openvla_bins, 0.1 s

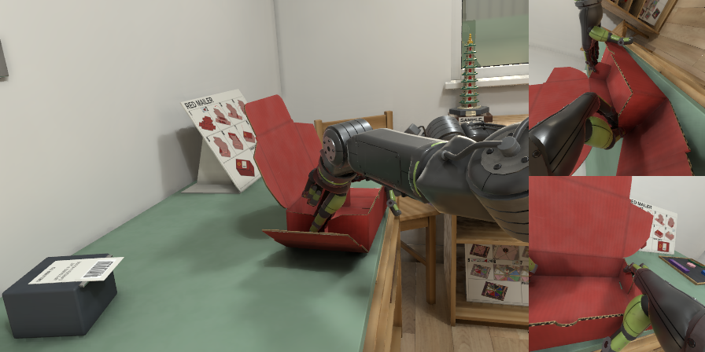R 217 59 981, -38 92 10, -64 -35 68, 96, tips 15 -36 106, 22 130 107, 3 132 108, -13 131 105, -30 124 85. L 97 95 834, -39 84 37, -31 26 -92, 0, tips 15 -38 124, 24 -50 125, 7 -51 124, -10 -43 56, -22 -42 50. Base. Camera 1132, -10 -96 -25

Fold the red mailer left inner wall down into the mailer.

128 128 128 128 128 128 255 128 128 128 127 128 127 128 128 128 128 128 128 128 128 128 128 128 128 128 128 128 1 128 128 128 128 128 128 128 128 128 128 128 128 128 128 128 128 128 128
